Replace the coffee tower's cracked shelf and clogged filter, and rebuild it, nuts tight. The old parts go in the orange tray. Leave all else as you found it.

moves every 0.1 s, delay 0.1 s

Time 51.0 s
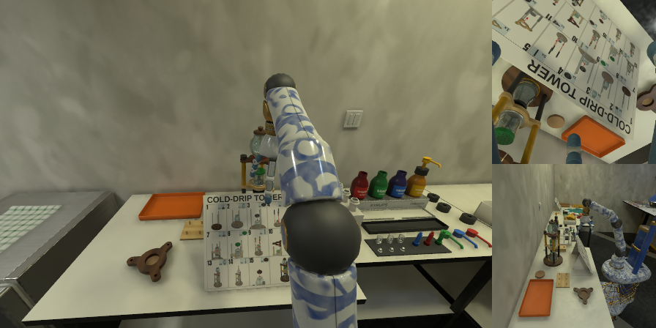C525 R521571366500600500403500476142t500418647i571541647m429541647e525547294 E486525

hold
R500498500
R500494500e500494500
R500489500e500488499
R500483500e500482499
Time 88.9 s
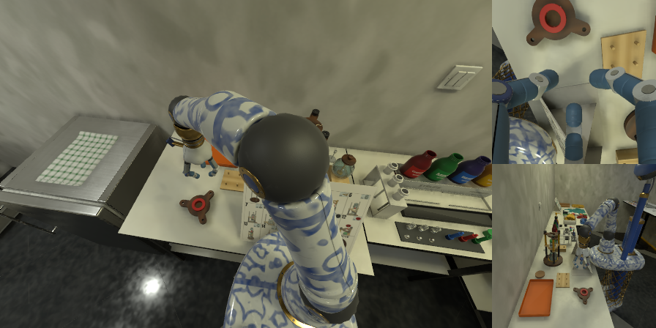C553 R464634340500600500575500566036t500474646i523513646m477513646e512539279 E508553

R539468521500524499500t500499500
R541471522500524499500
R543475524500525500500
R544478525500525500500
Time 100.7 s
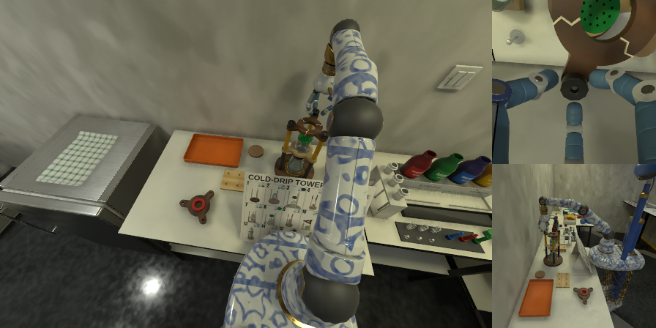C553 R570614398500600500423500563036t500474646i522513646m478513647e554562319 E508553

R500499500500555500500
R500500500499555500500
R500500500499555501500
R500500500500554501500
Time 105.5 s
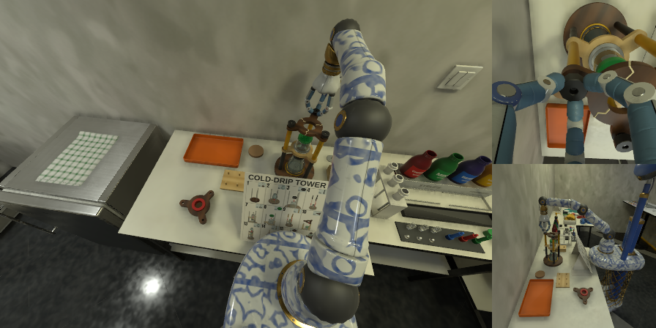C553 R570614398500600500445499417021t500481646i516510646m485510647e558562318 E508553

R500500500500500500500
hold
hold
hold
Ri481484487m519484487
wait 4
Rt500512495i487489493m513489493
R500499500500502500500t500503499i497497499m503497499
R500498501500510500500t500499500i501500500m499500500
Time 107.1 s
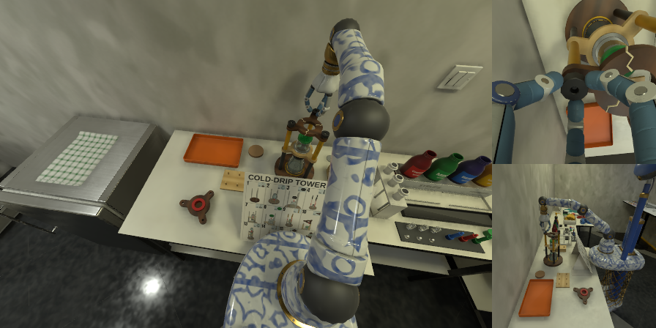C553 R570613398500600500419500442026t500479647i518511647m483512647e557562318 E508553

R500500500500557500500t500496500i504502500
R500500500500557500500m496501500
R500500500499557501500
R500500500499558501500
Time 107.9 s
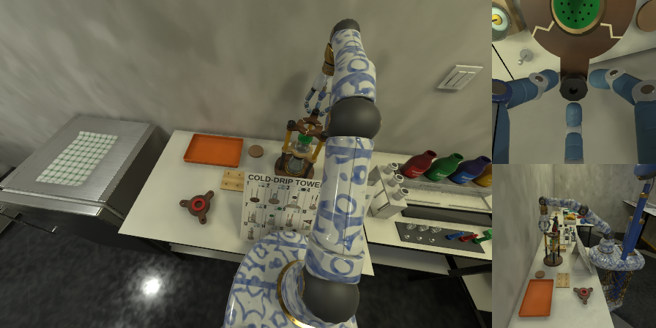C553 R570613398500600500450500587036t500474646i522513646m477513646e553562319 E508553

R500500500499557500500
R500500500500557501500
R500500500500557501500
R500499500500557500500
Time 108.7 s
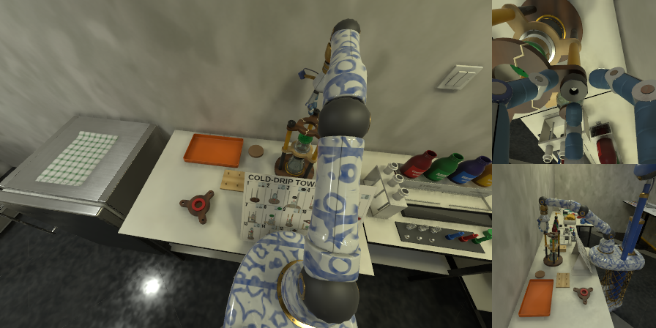C553 R570613398500600500591500542036t500474646i522513646m477513646e549562320 E508553

R500500501499557500500
R500500500500557500500
R500500500500557500500
R500500499500557500500t500503500i497498500m503498500
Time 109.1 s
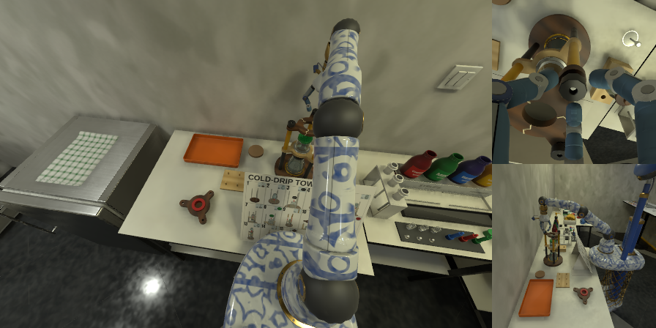C553 R570613398500600500592500460036t500474646i522513646m477513646e547563321 E508553

R500500500500557500500t500504500i496498500m504498500
R500499500500550500500t500504500m504498500e493503503
R500499500500530500500t500504500i496498500m504498500
R499500500500503500500t500504500i496498500m504498500
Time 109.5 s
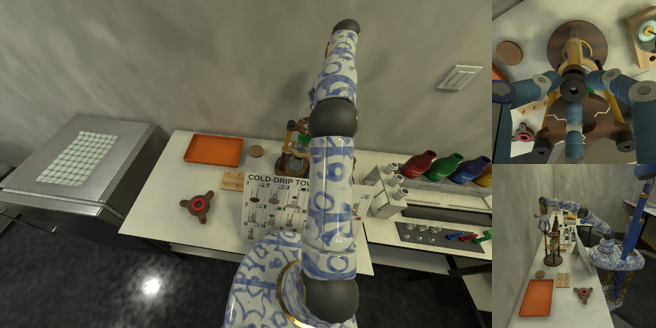C553 R570613398500600500543500410030t500477646i520511646m480512646e545564322 E508553

R500500500500473500500t500504500i496498500m504498500
R500500500500452500500t500501499i498499499m502499499
R500500500500444500500t500508497i490493495m510495495
R500500500501443500500t500514493i483489489m518490489
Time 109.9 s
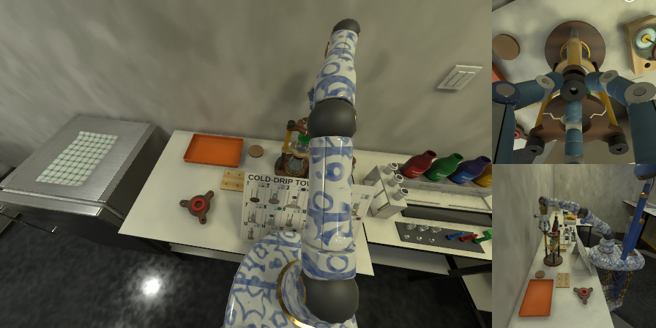C553 R570613398500600500560500420025t500480647i517511647m482510647e545564322 E508553

R500500500501442500500t500517492i479487487m521489487
R500499499500442500500
R500499499500443500500i481488488
R500499499500443500500m520489488
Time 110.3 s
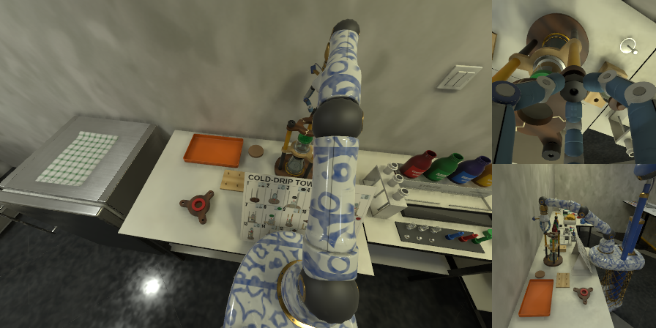C553 R570614398500600500600500491022t500481646i516509646m483509646e548563321 E508553

R500499499501442500500
R500499500501442500500
R500499500500443500500
R501499500500443500500
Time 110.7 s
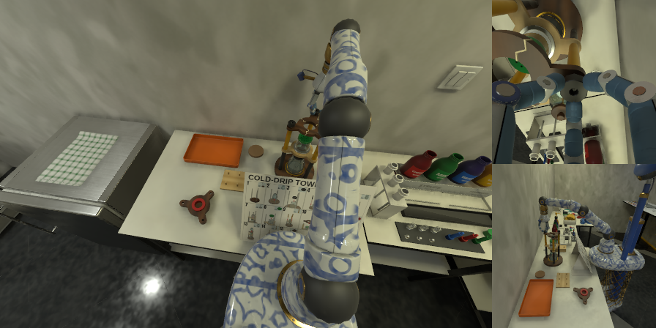C553 R570614398500600500573500568021t500481646i516509646m483510646e550562320 E508553

R501499500501442500500
R501499499501443500500
R500499500501443499500
R500498500500442499500
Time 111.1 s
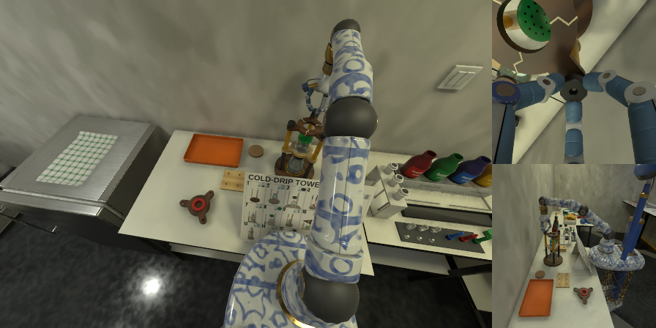C553 R570614398499600500499500600021t500481646i516509646m484510646e552562319 E508553

R501498500500442500500
R501499500500442500500
R501499500501443500500
R500498500501443500500
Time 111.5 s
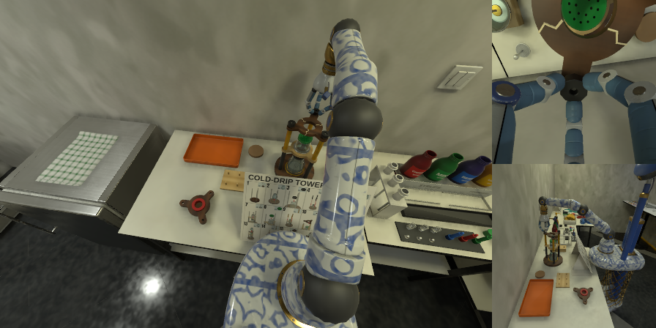C553 R570613398500600500432500573022t500481646i517509646m484510646e555562319 E508553

R500498500500443500500
R500499500500443500500
R500499500501442500500
R500498500501442500500i480490489e501500499
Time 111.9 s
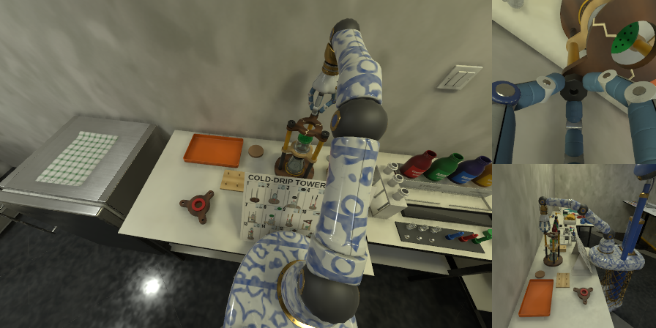C553 R570614398500600500401500489021t500481646i516509646m484510646e557562318 E508553

R500498500500442500500
R500498500500450500500
R500499500501471500500
R499499500501489500500
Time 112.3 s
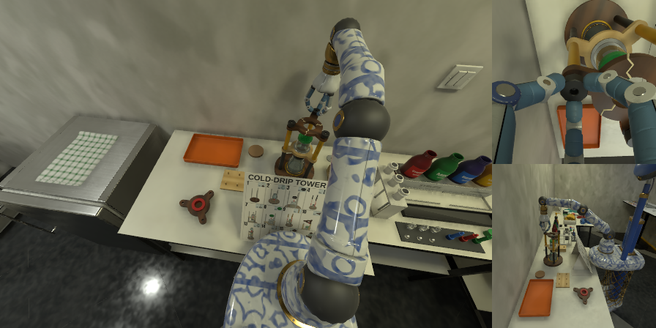C553 R570613398500600500439500421022t500482646i516510646m483510646e558562318 E508553

R499498500500498500500t500512494i484491491m516491491
Rt500511495i486492493m514492493
Rt500512494i484490491m517490491
Rt500508496i489493494m512493494
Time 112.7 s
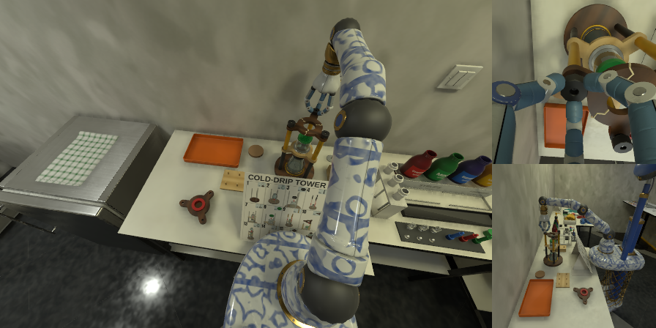C553 R570613398500600500447500415022t500481646i516510646m483510646e558562318 E508553

R499499500500502500500t500502499i497498499m503498499
R499499500500509500500t500499500i500501500m499500500
R500499500500529500500t500499500i501501500m499501500
R500499500500547500500t500499500i501501500m498501500
R500500500500556500500t500498499i501502499m498501499
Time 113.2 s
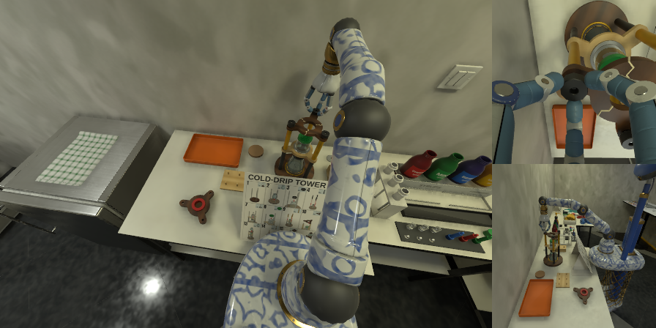C553 R570613398500600500432500427026t500480646i519510647m482511646e558562318 E508553

R500500500500557501500t500496499i502502499m497501499
R500500499500558501500t500497500
R500500499499557500500
R500500500499557500500m499500501
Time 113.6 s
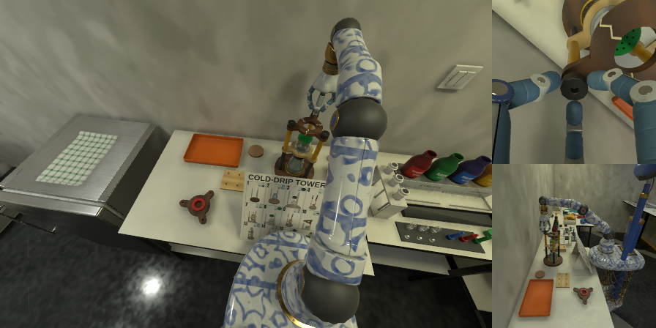C553 R570613398500600501400500499031t500476645i520512646m480512646e556561318 E508553

R500500500500558500500t500499501i501501501m499500501
R500500500500557500500
R500499500500557501500t500499500
R500500500500557501500i501500500
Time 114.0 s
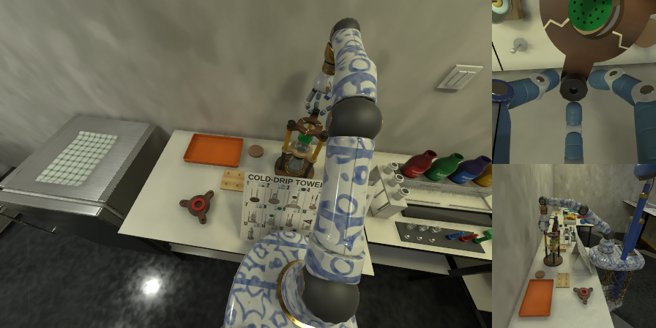C553 R570613398500600500425500567034t500475646i521513646m478512646e553562319 E508553

R500500499499557500500
R500499499499558500500
R500500501500557500500m499501500
R500500500500557500500
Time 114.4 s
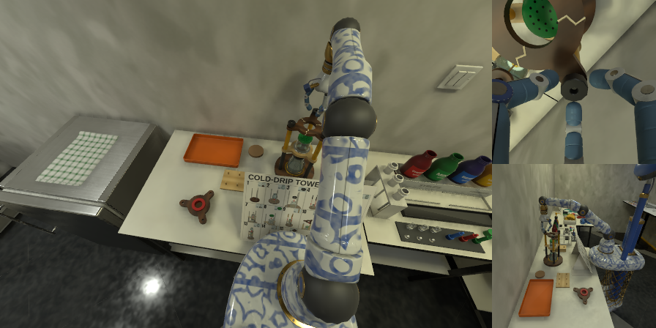C553 R570613398500600500510500600035t500474646i522513647m478512646e552562320 E508553

R500500499500558501500
R500500500500557501500
R500500500500557500500
R500500500499557500500
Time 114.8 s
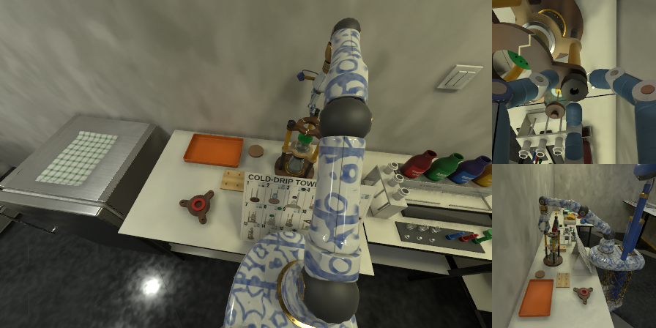C553 R570613398500600500580500559036t500474646i522513647m477513646e550562320 E508553

R500499500500557500500
R501500500500557500500
R500500500500557500500
R500500500500557501500
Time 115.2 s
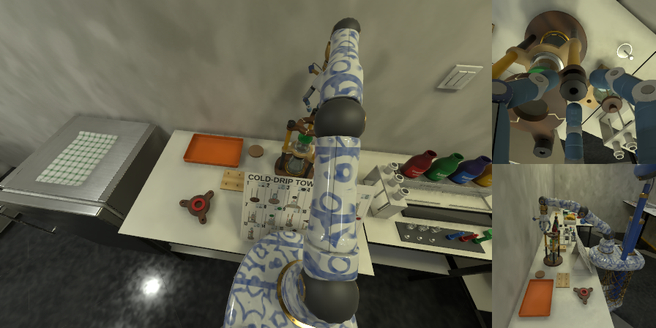C553 R570613398500600500600500491036t500474646i522513647m477513647e548563321 E508553

R500500500500557500500t500503500i497498500m503498500
R500500499499558500500t500504500i496498500m504498500
R499500500499551500500t500504500i496498500m504498500
R500499500500529500500t500504500i496497500m504498500
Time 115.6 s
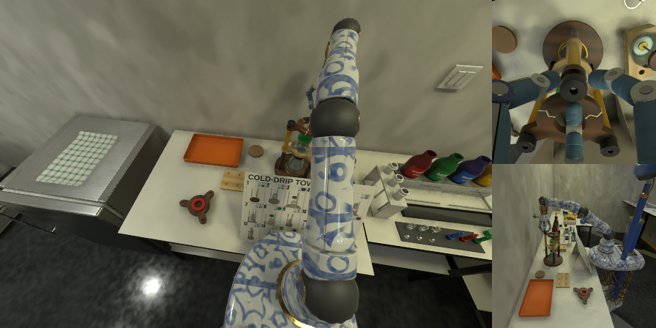C553 R570613398500600500560500420033t500476646i521512647m478513647e546564321 E508553

R501499500500503500500t500504500i496497500m504497500e497500501
R500499500500474500500t500502500i496497500m504497500e499500500
R500500500500453500500t500501500i498499500m501499500
R500500499501444500500t500507497i491494495m510496495
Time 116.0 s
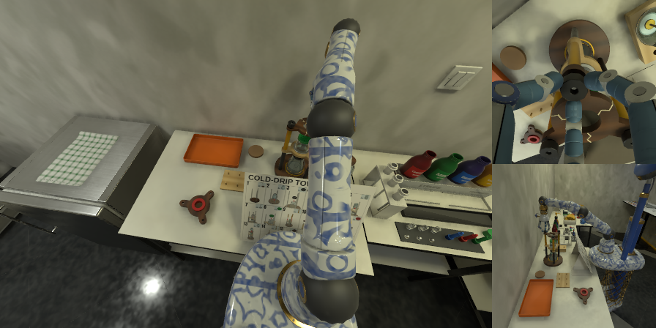C553 R570613398500600500543500410025t500479647i517510647m482510647e545565322 E508553

R500500500501442500500t500514493i483489489m518492490
R500500500500442500500t500518491i478486486m523490487
R500499500500442500500t500516492i479486487m522491488
R500499500501442500500
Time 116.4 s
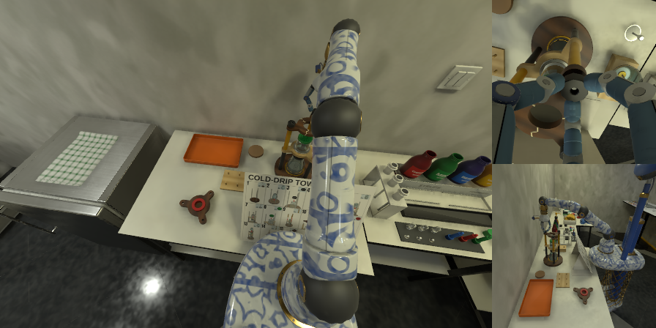C553 R570613398500600500596500471022t500481646i516510646m483508646e547563321 E508553

R500499500501443500500i480486487m522492488
R500499500500443500500
R500499500500443500500
R500499500501442500500
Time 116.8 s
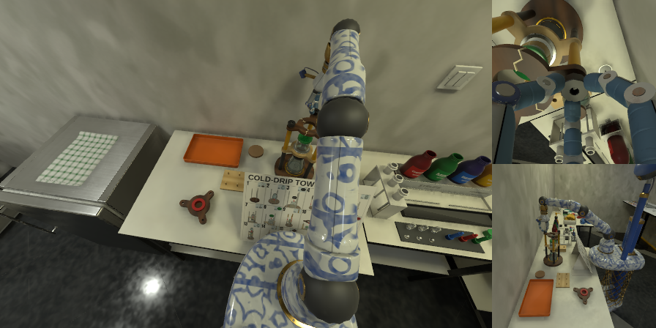C553 R570613398500600500591500542021t500481646i516510646m483508646e549563320 E508553

R500499500501442500500
R500499500500442500500i480485487m522493488
R500499500500443500500
R500499500500443500500
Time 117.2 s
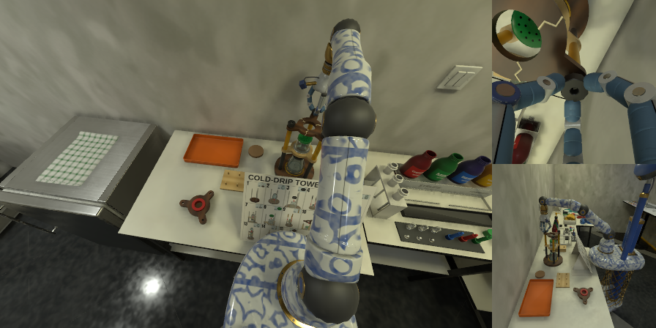C553 R570613398500600500519500598021t500482646i516510646m483508646e552562319 E508553

R499498500501442500500
R499498500501442500500
R499499500500443500500m522494488
R499499500500442499500
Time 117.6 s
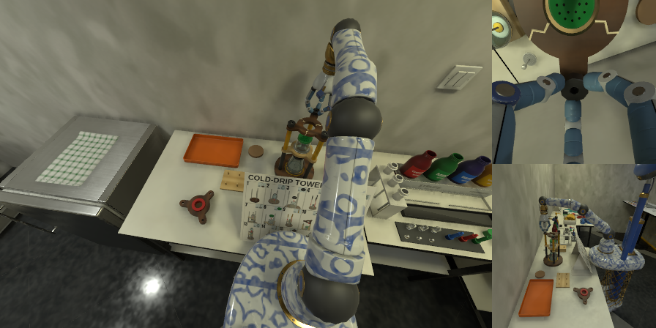C553 R570613398500600500440499580021t500481646i517509646m484508646e554562319 E508553

R499498499501442499500
R499498499501443500500
R500498499500443500500
R500498499500442500500e502502501
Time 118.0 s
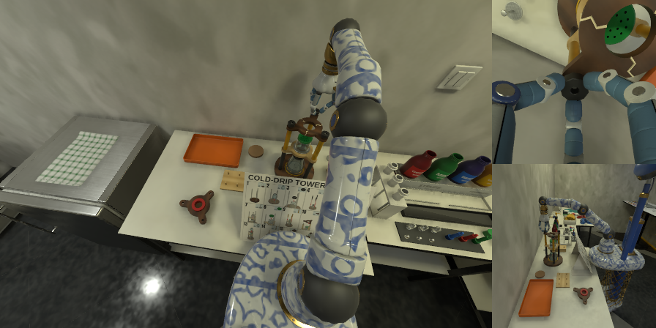C553 R570613398500600500402500519021t500481646i517509646m484509646e556562318 E508553

R500498499500442500500
R500498499500442500500
R500498499501450500500
R500498499501471500500
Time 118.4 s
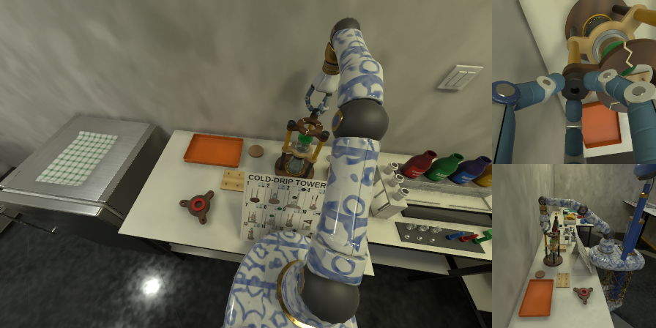C553 R570613398500600500427499432021t500481646i517509646m484509646e558563319 E508553

R500498499500490500500
hold
hold
hold
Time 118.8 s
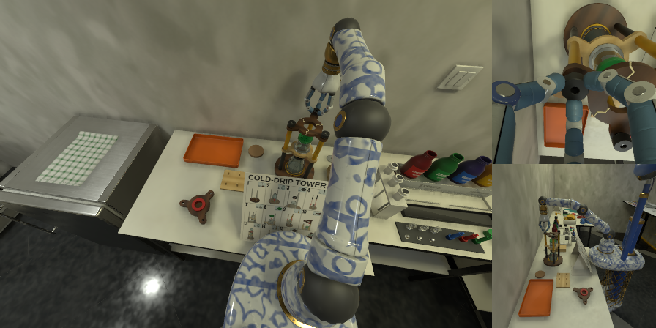C553 R570613398500600500447500415021t500481646i517509647m484509646e558562318 E508553

Rt500514494i480488488m519493490
R501498499501501500500t500506497i491494495m509497496
R501498499501502500500t500499500i500500501m500501500
R501499499500517500500i501500500m499500500
R500499499499537500500t500499500i501501500m499501500
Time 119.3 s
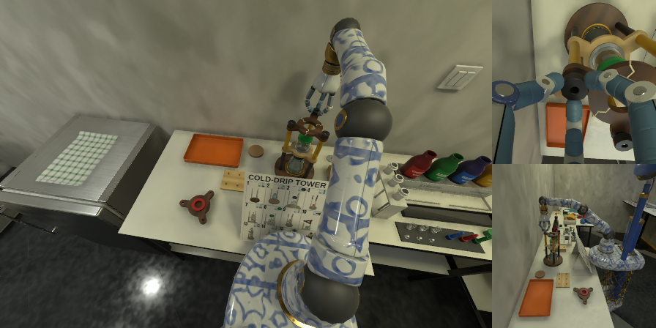C553 R570613398500600500444500417024t500480646i518510647m483510646e558562318 E508553

R500500500500549500500t500499499i502501499m499500499
R500500500500553500500t500497499i503502499m497501499
R500500500500553501500t500497500i503503500
R500500500500553501500i502502500m497501500
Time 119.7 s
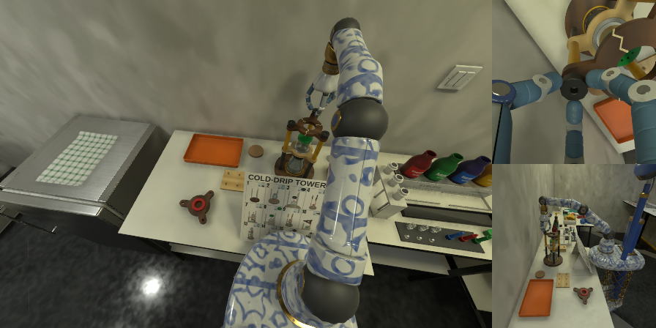C553 R570613398500600500404500474029t500478645i521511646m481511646e557562318 E508553

R500500500499553500500
R499499500499553500500t500498501i501501500
R500500500500553500500m499501501
R501500499500553500500m499501501
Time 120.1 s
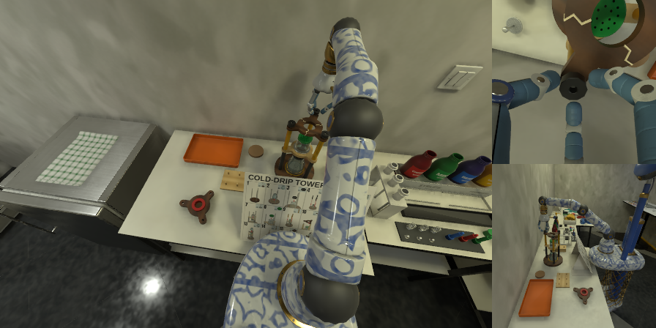C553 R570613398500600500413500549034t500475646i522512647m479512646e555562319 E508553

R500500499500553500500
R500500500500553501500
R500500500500553501500
R500499500499553500500
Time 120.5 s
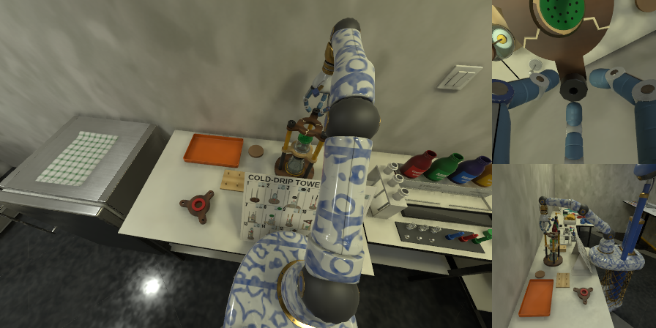C553 R570613398500600500471499596035t500475647i523513647m478513647e553562319 E508553

R500500500499553500500
R500500500500553500500
R500500500500554500500
R500500500500554500500
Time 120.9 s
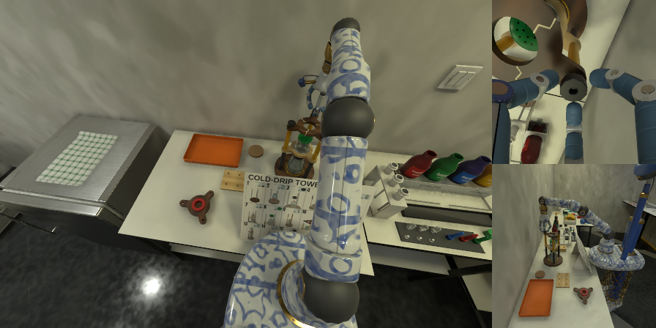C553 R570613398500600500547500589036t500475647i523513647m478513647e551562320 E508553

R500500500500553501500
R500499499500553501500
R501499499500553500500
R500500500499553500500
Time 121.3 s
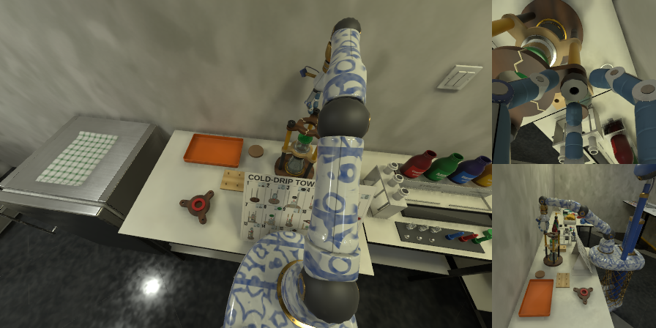C553 R570613398500600500595500530036t500475647i523513647m478513647e549563320 E508553

R500500500499553500500
R500500500500553500500t500501500i499500500m501499500
R500500500500553500500t500505500i495498500m504497500
R500500500500553500500
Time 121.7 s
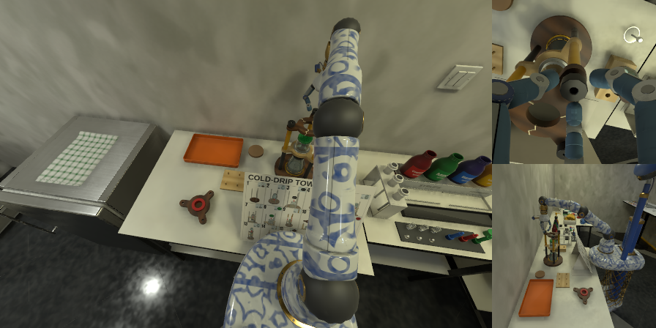C553 R570613398500600500589500455035t500475647i523513647m478513647e547563321 E508553

R501500500500538500500t500505500i496497500m505497500
Rt500505500i496497500m505497500
R500499500500488500500t500501500i496497500m505498500e498502501
R500499500500464500500t500503499i497499499m503498499
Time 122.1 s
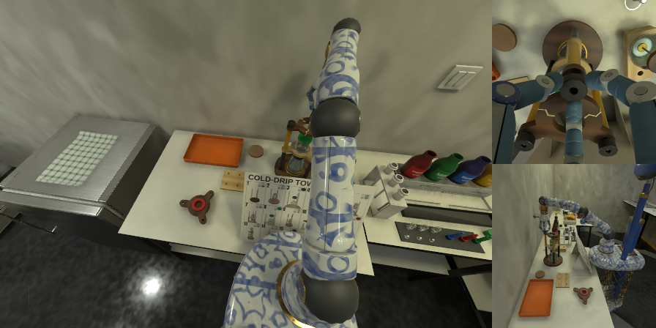C553 R570613398500600500564500423025t500480647i518510647m482510647e546564321 E508553

R500500500500450500500t500510495i489494494m511494494
R500500500501446500500t500516492i482489489m519490488
R500499500501447500500t500518491i479487487m522488486
R500499499500447500500
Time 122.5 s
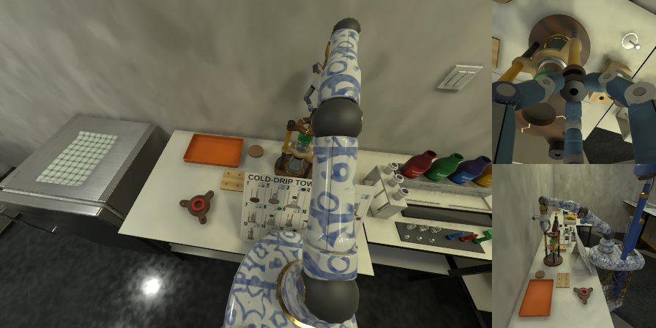C553 R570613398500600500598500483022t500481646i516510646m483509647e547563321 E508553

R500499500500447500500
R500499499501447500500i481488488
R500498499501446500500
R500498500500446499500
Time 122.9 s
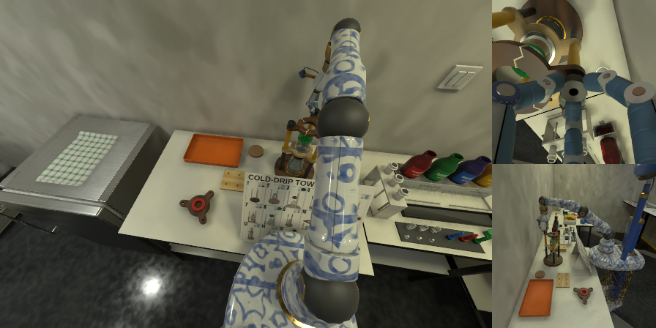C553 R570613398500600500588500548022t500481646i516509646m483509646e549563320 E508553

R500499500500447499500
R500499499500447500500
R501498500500446500500
R501498500501447500500
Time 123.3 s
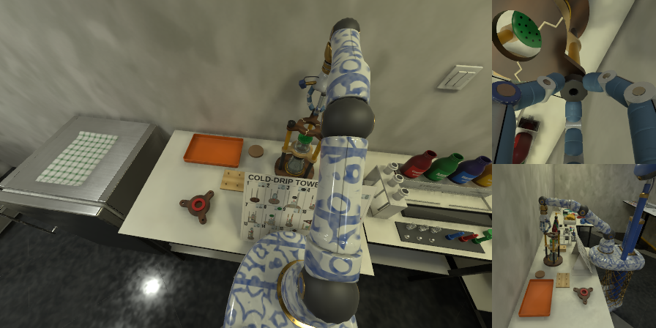C553 R570613398500600500519500598021t500481646i516509646m483509646e551562320 E508553

R500499500501447500500
R500499500500447500500
R500498500500446500500
R500498500500446500500
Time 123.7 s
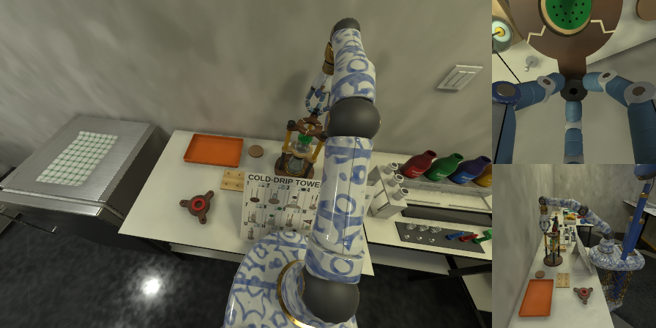C553 R570613398500600500445500583021t500481646i516509646m484509646e553562319 E508553

R500498500501446500500
R500498500501447500500
R500498500501447500500
R500498500500447500500
